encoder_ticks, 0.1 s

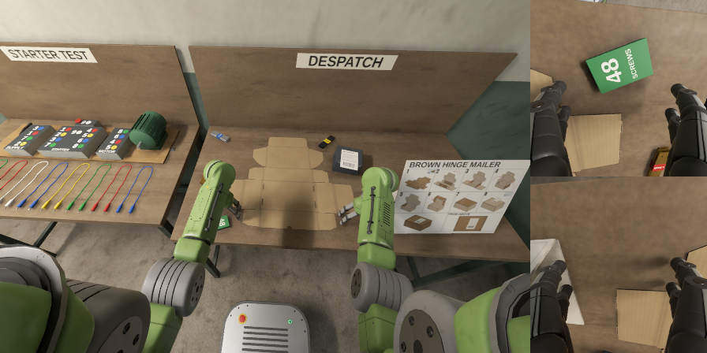R joints 17 -20 78 38 29 -113 -70, 473 -356 834, 0 -15 -99, 0 99 -15, 126, tips 18 -74 147, 18 74 147, -18 74 147, -18 -74 147. L joints -5 -27 86 34 29 -115 -47, 473 199 836, 0 16 -99, 0 99 16, 126, tips 18 74 147, 18 -74 147, -18 -74 147, -18 74 147. Torso joints 722. Base. Camera 106 3 1561, 61 3 -79, 5 -100 0
2243,1816,2931,2483,2379,757,1246,126,18,-74,147,18,74,147,-18,74,147,-18,-74,147,1986,1743,3026,2436,2380,738,1516,126,18,74,147,18,-74,147,-18,-74,147,-18,74,147,722,0,0,2048

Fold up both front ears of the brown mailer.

2242,1821,2908,2484,2365,785,1236,126,18,-74,147,18,74,147,-18,74,147,-18,-74,147,1985,1751,3000,2435,2366,765,1506,126,18,74,147,18,-74,147,-18,-74,147,-18,74,147,722,0,0,2048
